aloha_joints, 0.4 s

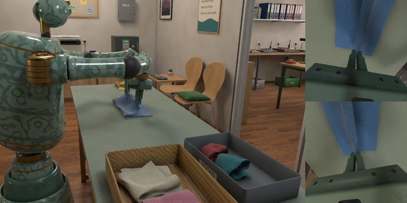R joints 102 2 -93 70 131 -107 11, 523 34 78, -10 2 -99, 99 0 -10, 5. L joints 85 48 -69 94 128 -128 0, 527 286 76, -9 0 -100, -100 -1 9, 6. Torso joints 245. Base. Camera 148 -1268 469, 32 91 -28, 95 -32 2
[1.481, 0.843, -1.208, 1.636, 2.241, -2.240, -0.008, 0.05, 1.773, 0.043, -1.626, 1.220, 2.279, -1.860, 0.191, 0.05, 0.245, 0.000, 0.000, 0.000]

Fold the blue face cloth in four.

[1.445, 0.766, -1.191, 1.486, 2.181, -2.224, -0.102, 0.06, 1.717, -0.015, -1.616, 1.039, 2.254, -1.866, 0.081, 0.06, 0.245, 0.000, 0.000, 0.000]
